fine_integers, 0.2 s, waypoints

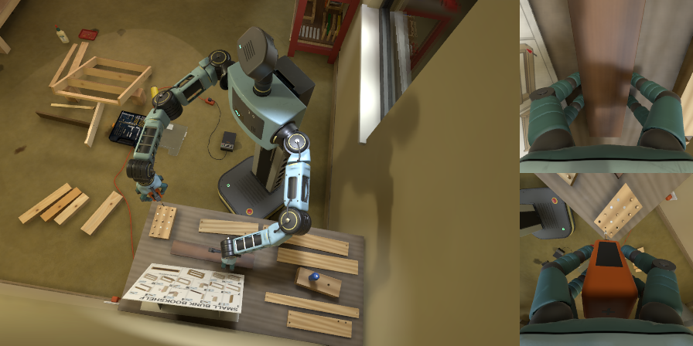R 573 -12 275, 1 -1 -100, 100 -5 2, 34, tips 19 -23 130, 19 27 131, -19 24 131, -19 -25 131. L 467 352 16, 0 0 -100, -75 -66 0, 56, tips 19 35 130, 19 -37 131, -19 -37 131, -19 35 131. Base. Camera 577 520 1441, -31 -27 -91, -78 63 8
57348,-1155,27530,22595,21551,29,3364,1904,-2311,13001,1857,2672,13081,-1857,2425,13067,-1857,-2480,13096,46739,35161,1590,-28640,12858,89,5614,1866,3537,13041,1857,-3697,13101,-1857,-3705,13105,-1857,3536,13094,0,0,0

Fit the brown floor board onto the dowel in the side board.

57308,-1168,27651,22595,21549,38,1885,1804,1532,10976,2157,-2928,7880,-1557,-2969,8371,-1557,3019,7797,46694,35156,4274,-28655,12853,57,4160,1860,-879,11021,1857,2542,9009,-1857,2519,9018,-1857,-2605,9018,-10,-9,-5
